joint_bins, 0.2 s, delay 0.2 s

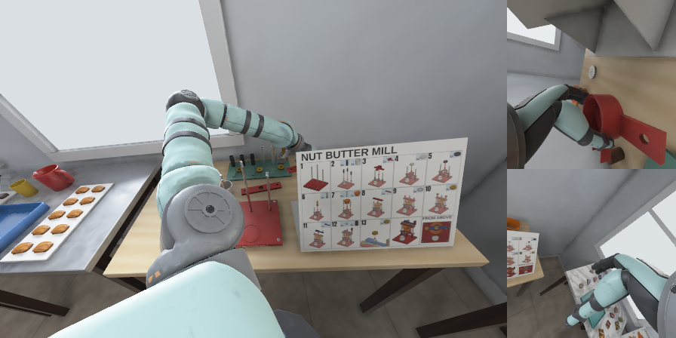R joints 156 53 -97 70 -104 114 -170, 457 -99 1419, 0 0 -100, 100 0 0, 81, tips 13 -10 103, 18 89 104, 3 90 105. L joints 73 104 -90 107 85 -21 -12, 495 477 939, 30 36 -88, -77 64 1, 68, tips 13 1 104, 21 -81 105, 5 -80 105. Torso joints 243. Base. Head 63 37. Camera 99 79 1377, 28 71 -65, 88 -46 -11

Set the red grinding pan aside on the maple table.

128 128 128 128 128 128 128 255 128 128 128 128 128 128 128 128 128 126 147 131 144 109 111 174 168 128 128 128 128 128 128 128 128 128 128 128 128 128 128 128
